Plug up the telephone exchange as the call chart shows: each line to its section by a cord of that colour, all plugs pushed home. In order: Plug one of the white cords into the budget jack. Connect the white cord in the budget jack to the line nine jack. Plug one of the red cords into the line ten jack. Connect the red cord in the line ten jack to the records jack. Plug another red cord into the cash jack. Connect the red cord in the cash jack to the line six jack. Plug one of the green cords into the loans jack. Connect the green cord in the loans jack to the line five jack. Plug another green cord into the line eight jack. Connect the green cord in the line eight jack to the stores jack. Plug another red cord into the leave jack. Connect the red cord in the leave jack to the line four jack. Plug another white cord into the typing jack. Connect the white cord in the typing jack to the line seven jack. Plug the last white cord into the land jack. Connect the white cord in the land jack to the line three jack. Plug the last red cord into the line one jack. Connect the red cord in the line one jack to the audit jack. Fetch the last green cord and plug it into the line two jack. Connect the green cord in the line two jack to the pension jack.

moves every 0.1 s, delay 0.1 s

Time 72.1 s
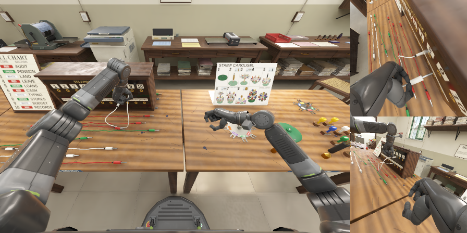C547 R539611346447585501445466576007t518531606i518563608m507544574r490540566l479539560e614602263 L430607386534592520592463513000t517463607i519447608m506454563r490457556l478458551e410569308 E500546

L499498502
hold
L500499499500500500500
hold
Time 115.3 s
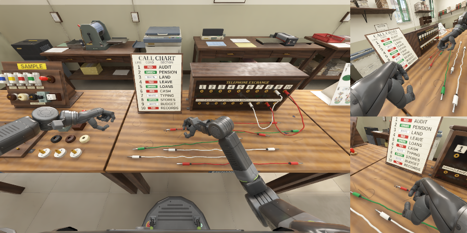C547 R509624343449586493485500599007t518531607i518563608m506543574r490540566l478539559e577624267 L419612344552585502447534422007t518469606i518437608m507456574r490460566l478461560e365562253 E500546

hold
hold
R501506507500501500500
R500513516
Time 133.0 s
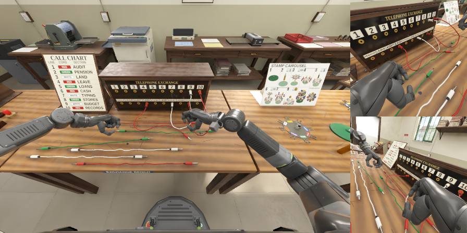C547 R511612345447585501445464575007t518531606i518563608m507544574r490540566l479539559e611601277 L421624344547586482464500407007t518469606i518437608m507456574r490460566l478461560e370562259 E500546

B500434500
B500438500
B500439500
B500443500
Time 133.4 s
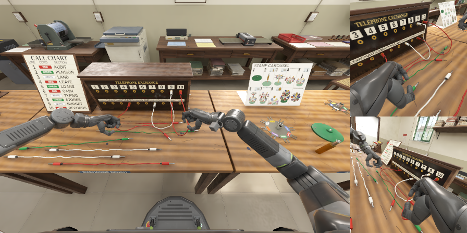C547 R511612345447585501445464575007t518531606i518563608m507544574r490540566l479539559e610601277 L421624344547586482464500407007t518469606i518437608m507456574r490460566l478461560e369562259 E500546

B500447500
B500451501
B500455500
B500459500
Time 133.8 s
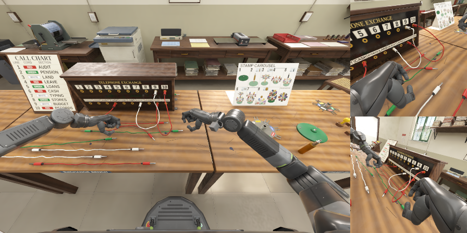C547 R511612345447585501445464575007t518531606i518563608m507544574r490540566l479539559e609601277 L421624344547586482464500407007t518469606i518437608m507456574r490460566l478461560e368562259 E500546

B500464500
B500469500
B500474500
B500480500
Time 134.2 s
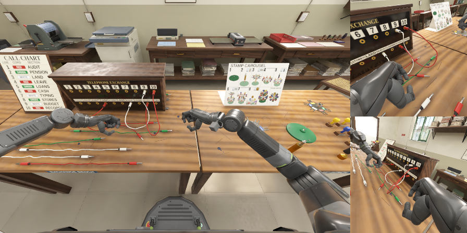C547 R511612345447585501445464575007t518531606i518563608m507544574r490540566l479539559e608601277 L421624344547586482464500407007t518469606i518437608m507456574r490460566l478461560e367562259 E500546

B500486500
B500491500
hold
hold
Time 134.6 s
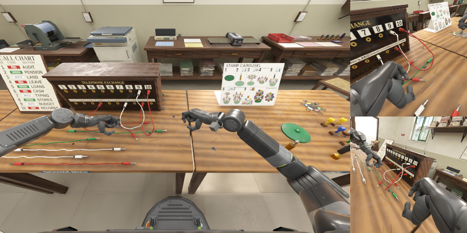C547 R511612345447585501445464575007t518531606i518563608m507544574r490540566l479539559e607601277 L421624344547586482464500407007t518469606i518437608m507456574r490460566l478461560e366562259 E500546

hold
L503509508500505500500
L508518517500511500500
L513529526500517500500
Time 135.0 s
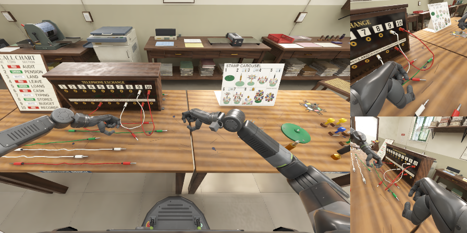C547 R511611345447585501445464575007t518531606i518563608m507544574r490540566l479539559e608601277 L422627346547586480460500408007t518469606i518437608m507456574r490460566l478461560e369565265 E500546

L514533529500519501500
L513529525500517501500
L509519517500512500500
L504509508500506500500
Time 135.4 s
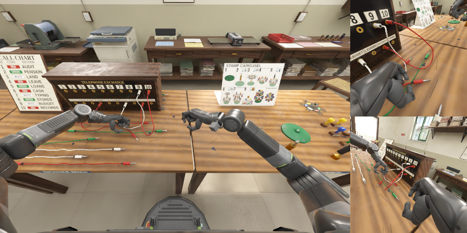C547 R511612345447585501445465575007t518531606i518563608m507544574r490540566l479539559e607601276 L426639356540586469439500421007t518469606i518437608m507456574r490460566l478461560e381575282 E500546

hold
hold
hold
hold
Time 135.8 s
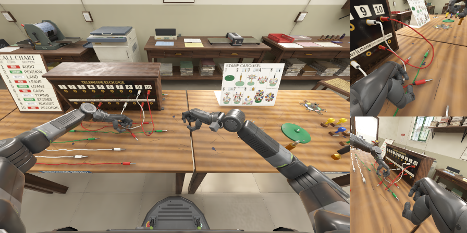C547 R511612345447585501445464575007t518531606i518563608m507544574r490540566l479539559e607601277 L426641357540586467436500423007t518469606i518437608m507456574r490460566l478461560e382576283 E500546

L507508498t500499500i500501500
L514516497501501501500t500496498i500504498m500500498r500500498l500500498
L514519496t500499500i500501500m499500500r500499500l501500500
L508514497t500497499i500503499m500500499r500500499l501500499
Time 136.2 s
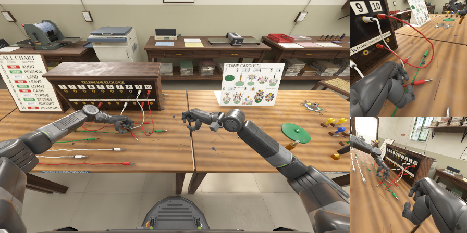C547 R511612345447585501445464575007t518531606i518563608m507544574r490540566l479539559e607601277 L430645357539586468436500423004t518467605i518439607m507456573r490460565l478461559e384579284 E500546

L502510496t500501500i500500501m500500501r500500501l500500501
L498506495t500497499i500504499m500500499r500500499l500500499
L495502493t500501501i500499501m500500501r500500501l500500501e496497496
L493500491
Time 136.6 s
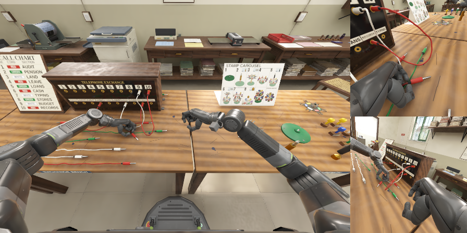C547 R511612345447585501445464575007t518531606i518563608m507544574r490540566l479539559e607601277 L430650356539586468436500423001t518465605i518441607m506456573r490460565l479461559e384580283 E500546

L493499490
L494500491
L496504494
L499507497
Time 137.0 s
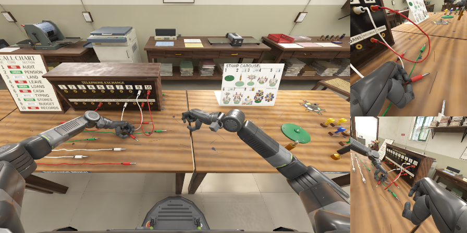C547 R511612345447585501445464575007t518531606i518563608m507544574r490540566l479539559e607601277 L427650352538587468436500423004t518467606i518439608m506456574r490460566l479461560e382580281 E500546

L500506498
L500505497t500497500i500502501
Lt500495500i500503501
Li500503501
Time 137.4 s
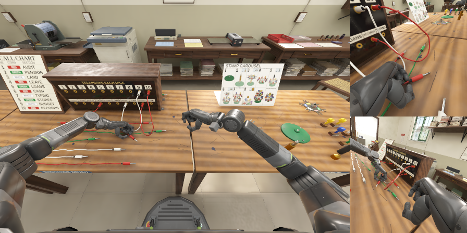C547 R511612345447585501445464575007t518531606i518563608m507544574r490540566l479539559e607601277 L427651353539587469436501423002t518465606i519440607m506456574r490460566l479461560e382580281 E500546

L499505496i499498501
hold
hold
Lt500499500
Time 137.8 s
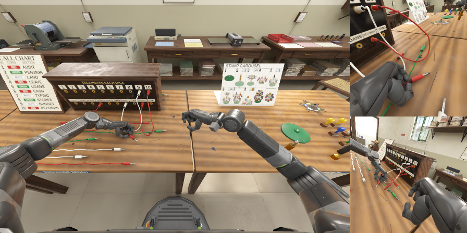C547 R511612345447585501445464575007t518531606i518563608m507544574r490540566l479539559e607601277 L427651353539587469436501423000t518462606i518440606m506456574r490460566l479461560e382580281 E500546

hold
Lt500497500
hold
Lt500497500i500498501
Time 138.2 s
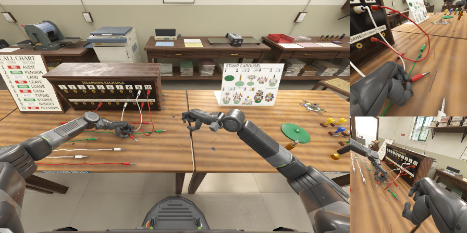C547 R511612345447585501445464575007t518531606i518563608m507544574r490540566l479539559e607601277 L427651353539587469436501423000t518459606i518440606m506456574r490460566l479461560e382580281 E500546

Lt500497500
Li499498502
Lt500497500i499498502
Lt500497500
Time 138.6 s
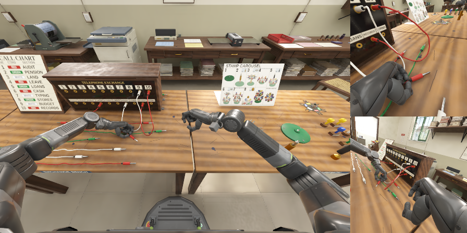C547 R511612345447585501445464575007t518531606i518563608m507544574r490540566l479539559e607601277 L427651353539587469436501423000t518457607i518439606m506456574r490460566l479461560e382580281 E500546

Lt500496500
Lt500499498i500500501l500500499
Lt500496497i500504500m500500498r500500498l500500498
Lt501493494i501507498m500500497r500500497l501500497
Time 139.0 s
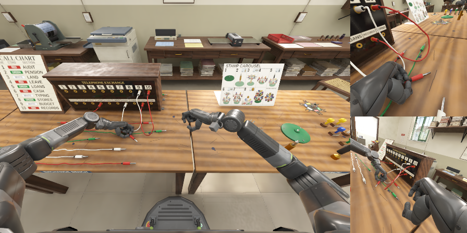C547 R511612345447585501445464575007t518531606i518563608m507544574r490540566l479539559e607601277 L427651353539587469436501423000t518456606i519439606m506456574r490460566l478461559e382580281 E500546

Lt501492495m500500497r500500497
Lm500500497r500500497l501499497
L499501497m500500497r500500497
L500497497m500500497r500500497l500500498
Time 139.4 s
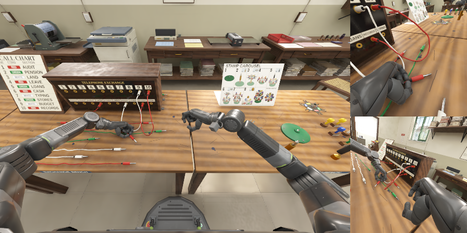C547 R511612345447585501445464575007t518531606i518563608m507544574r490540566l479539559e607601277 L427651353539587469436501423000t518455606i519439606m506456570r490460562l479460556e382580281 E500546

L500491498m500500497r500500497l500500498
L500483499i501507498m500500497l500500498
L501476500m500500497r500499497l500499498
L501474499m500500497l500499498
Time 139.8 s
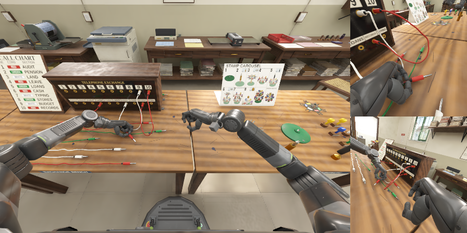C547 R511612345447585501445464575007t518531606i518563608m507544574r490540566l479539559e607601277 L427645352538587468436500423000t518456607i519439607m506456566r490460559l479460553e380577279 E500546

L501482499t501491494i501507497
L500492499m500499498r499499499l500499499
hold
hold
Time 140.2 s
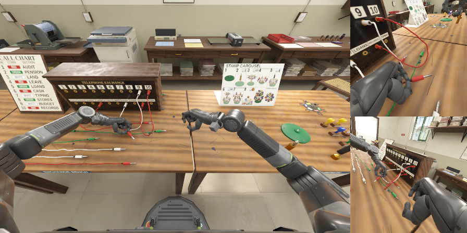C547 R511612345447585501445464575007t518531606i518563608m507544574r490540566l479539559e607601277 L427641352538587468436500423000t517456607i518439607m506455563r490459557l478458551e379575279 E500546

L498506495500496499500r500499499l500500499
L496514491499492499500
L494518490499490500500e492501488
L495516492500492500500
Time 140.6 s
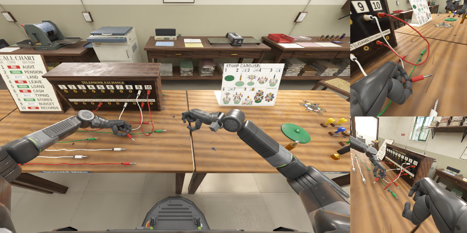C547 R511612345447585501445464575007t518531606i518563608m507544574r490540566l479539559e607601277 L426646350542586471443500418000t517456607i518439607m506455563r490458556l478458551e377576275 E500546

L498513495
L500511497r500499500
L501506499t501496496i501505498m500500502r500500502l501501501
L500502500500499500500t500505499i500501500m500501507r500502506l501501503
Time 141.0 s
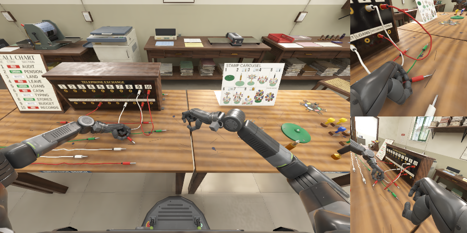C547 R511611345447585501445464575007t518531606i518563608m507544574r490540566l479539559e607601277 L425650348543586472446500416000t518456607i518440607m506455563r490457556l478459551e377577274 E500546

Lt500512501i500499501m500501507l501502507
Lt500513502i499497501m500500506r500501508
Lt500508500m500500502r500500506
Li500499500m500500502r500500504l500500504
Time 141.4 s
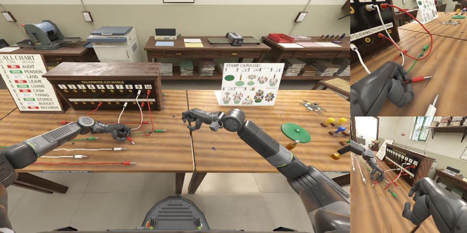C547 R511611345447585501445464575007t518531606i518563608m507544574r490540566l479539559e607601277 L425650349543586473447500415006t518468607i518438608m506456571r490460564l479461557e376577274 E500546

Lt500500499m500500502r500500504l500500504
Lm500500502l500500504
Lm500500502
Ll499500502
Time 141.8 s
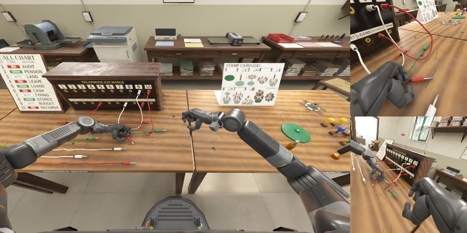C547 R511611345447585501445464575007t518531606i518563608m507544574r490540566l479539559e607601277 L425650349543586473447500415006t517468606i518437608m507456573r490460567l479461561e376577274 E500546

Ll499500501
L502501499499502500500
L504501500499507500500
L507501502499513500500l500500499
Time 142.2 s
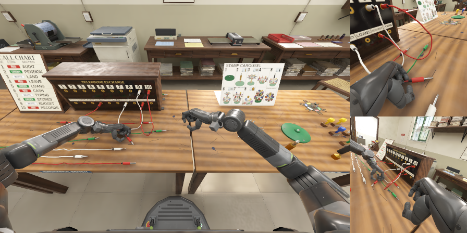C547 R511611345447585501445464575007t518531606i518563608m507544574r490540566l479539559e607601277 L425650349542586472444500417006t517468606i518437608m507456574r490460567l478461562e377578275 E500546

L509502503499516500500r499499500
L509502503499514500500l501500498
L506501501500509500500
Lr500499501
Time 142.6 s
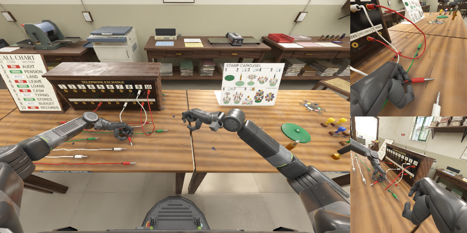C547 R511611345447585501445464575007t518531606i518563608m507544574r490540566l479539559e607601277 L427650350536586465430500428006t517468606i518438607m507457574r489460566l479461561e382580281 E500546

Li499500501l500500499
Lm499500501
hold
L503501499499501500500l501500499
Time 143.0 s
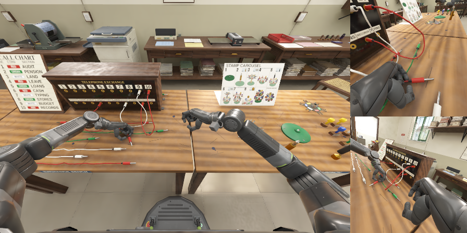C547 R511611345447585501445464575007t518531606i518563608m507544574r490540566l479539559e607601277 L427650350536586465430500429006t517468606i518438608m506457574r490459566l479461560e382580281 E500546

L504502499499505500500
L504502499499510500500
L505503500499515500500r500500501
L507504500499517500500
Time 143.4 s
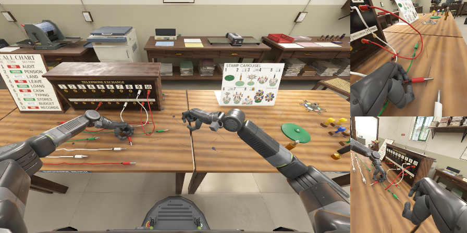C547 R511611345447585501445464575007t518531606i518563608m507544574r490540566l479539559e607601277 L427651350532586461423501437005t517468606i518438608m506457574r490460566l479461559e386581285 E500546

L507504499499515500500m500499501r501500501
L506504498498511500500t500498500i500502500
L504504498498507501500t500495500i501504500m500500501l500500501
Lr499500500
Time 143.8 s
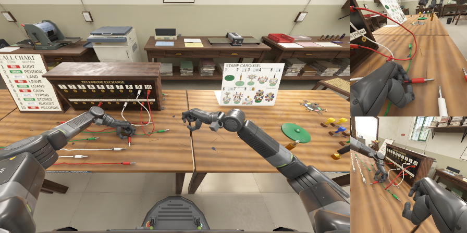C547 R511611345447585501445464575007t518531606i518563608m507544574r490540566l479539559e607601277 L428651350527586456414501449003t518466606i518441607m506457574r491460566l479461559e392582291 E500546

Li500504500r499500500
L502504496i500504500
Lt499498500i500504500
Lt500502500i500501500
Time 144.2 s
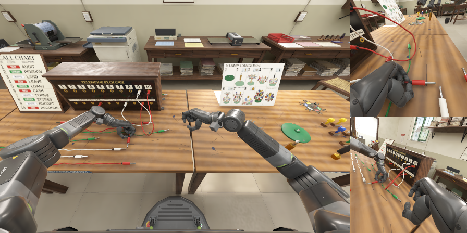C547 R511611345447585501445464575007t518531606i518563608m507544574r490540566l479539559e607601277 L429651350526586456414500449000t518463606i518443608m506457574r490460565l479461560e392582291 E500546

Lt500499498i501504498m500499500l500500499
Lt500495497i501507497m500500497r500500497l500500497
Lt501492496i502509496
Lm500500497r500500497l501499497
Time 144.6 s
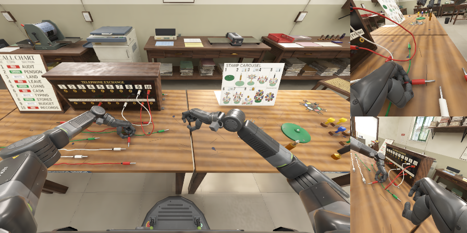C547 R511611345447585501445464575007t518531606i518563608m507544574r490540566l479539559e607601277 L429651350526586456414500450000t517462605i519445607m506457571r490460563l479461557e392582291 E500546

L500501496m500500497r500500497l501499497
L500497496m500500497
L500490497t501493497m500500497r500499497l500500498
L500484498i500507497m500500497r500499497l500500498e493488499
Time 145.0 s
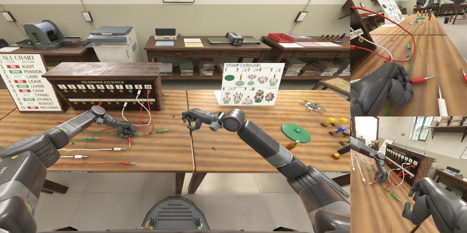C547 R511611345447585501445464575007t518531606i518563608m507544574r490540566l479539559e607601277 L429650349525586455413499450000t518462605i520446607m506457567r490460560l479460554e391581290 E500546

L501477500t501495498i500505498m501500497l500500498
L501474500t500498499i500503499r500499498l500499498
L500481499t501497499m500499499
L500491499m500498499r500498499
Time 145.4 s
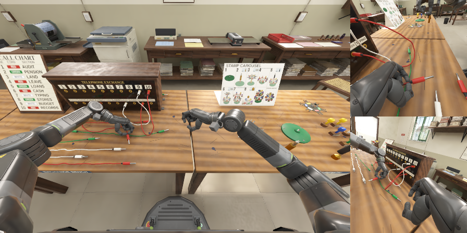C547 R511612345447585501445464575007t518531606i518563608m507544574r490540566l479539559e607601277 L429641350525586455413499450000t517462606i519446608m507457565r490459557l478459552e388577289 E500546

hold
Lm500499500r500499500
hold
L500496498500497500500t501495497i501505497
L498490495499491501500t501494497m500500499l500499500
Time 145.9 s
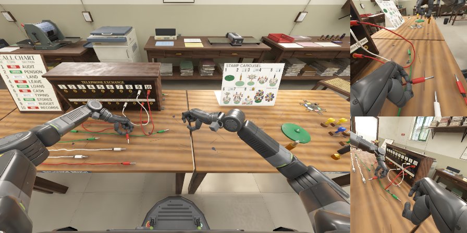C547 R511612345447585501445464575007t518531606i518563608m507544574r490540566l479539559e607601277 L429641350525586455413499450000t517462606i519446608m507455564r490457557l478459552e387576289 E500546

L494483492498483502500
L492475488496474502500r499500499
L491469486495468503500
L490468486495465503500l500500499
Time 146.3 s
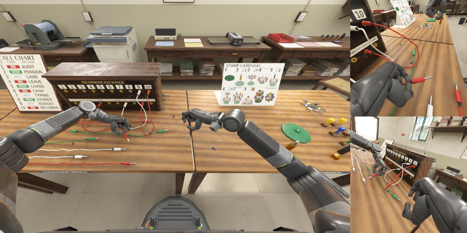C547 R511612345447585501445464575007t518531606i518563608m507544574r490540566l479539559e607601276 L427633346535585460431494428000t517462606i519446607m507455563r490457556l478458551e375569275 E500546

L490469488495463503500t501494497i501506497
L490474492495463503500t501493496i501507496r500499500
L489477495495463503500t501491495i501509495
L488480498494464503500t502490495i502510495
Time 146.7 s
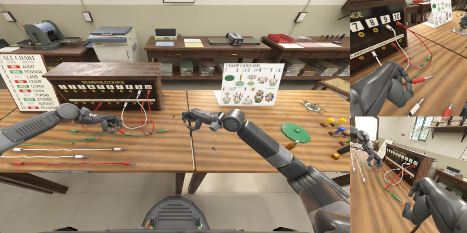C547 R511612345447585501445464575007t518531606i518563608m507544574r490540566l479539559e607601277 L423622343548585476477486404000t517462606i519446607m507455563r490457556l478458551e366559259 E500546

L488482500494463503500t501489494i502510494
L488484501494463504500t502487493i503511493
L487485503494463504500i503512493
L487486505494463504500e500494503
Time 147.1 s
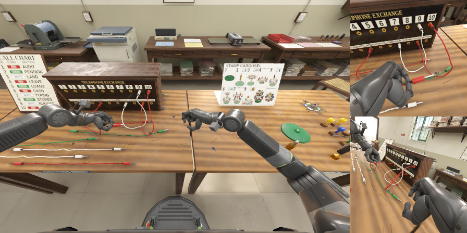C547 R511612345447585501445464575007t518531606i518563608m507544574r490540566l479539559e607601277 L417615344551586496528479406000t517461606i519447607m507455563r490457556l478458551e364555253 E500546

L486487506495462504500
L487487507495462504500
L488489507495463503500
L488489508494463504500
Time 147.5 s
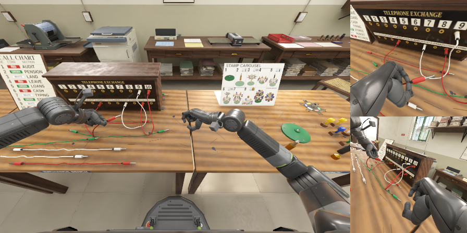C547 R511611345447585501445464575007t518531606i518563608m507544574r490540566l479539559e607601277 L411610347544589515573475436000t517461606i519447608m507455563r490457556l478458551e365554258 E500546

L488489510494463504500
L488489514494463504500e516498539
L489491520495465503500
L489493527495468503500
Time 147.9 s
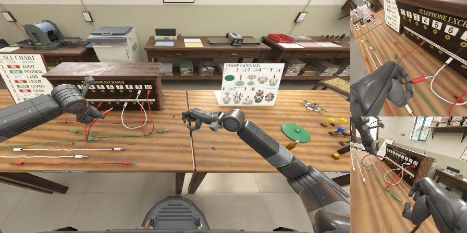C547 R511611345447585501445464575007t518531606i518563608m507544574r490540566l479539559e607601277 L405606352528592527596476483000t517461606i519447608m507455563r490457556l478458551e371554273 E500546

L491497533496476503500t502488493i503511493
L494500539497486502500t501492496i501507496m500499499
L496503543499494501500t501493497i501506497
L498504543t501492496i501507496e526500530
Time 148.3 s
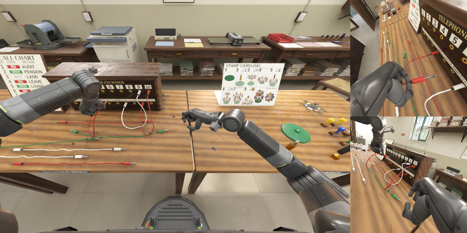C547 R511612345447585501445464575007t518531606i518563608m507544574r490540566l479539559e607601277 L400606367517594529597479513000t517462606i519447608m507455562r490457556l478458551e381555289 E500546

L498504539t502490495i502509495
L499502530t502489494i502510494
L499502519t502488493i503511493
Li502511493
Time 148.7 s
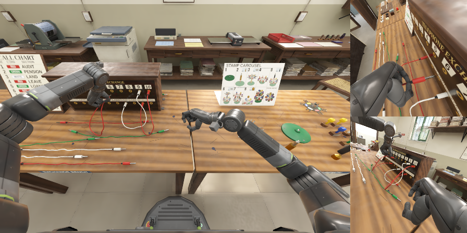C547 R511611344447585501445464575007t518531606i518563608m507544574r490540566l479539559e607601276 L399607382517594529597479514000t517461606i519447608m507454562r490457556l478458551e390555297 E500546

L500499501t501492496i501507496r500500499
Lt501494497i501506497
hold
hold
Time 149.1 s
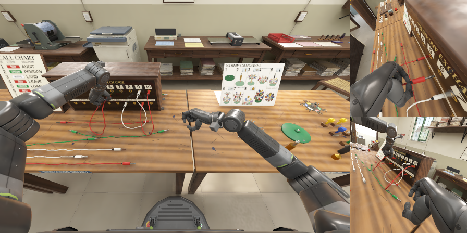C547 R511611345447585501445464575007t518531606i518563608m507544574r490540566l479539559e607601277 L399607383516594529597479513000t517462606i519447608m507454562r490457555l478458550e390555298 E500546

L500499500501499500500
L500499502505497501500
L501498504508496502500
L501498503506497502500
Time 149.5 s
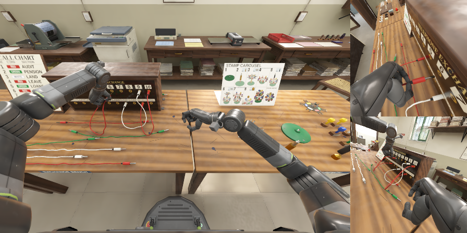C547 R511611345447585501445464575007t518531606i518563608m507544574r490540566l479539559e607601276 L399608384515593534597479515000t517462607i519447608m507454562r490457555l478458550e390556297 E500546

hold
hold
hold
L500499499503500500500
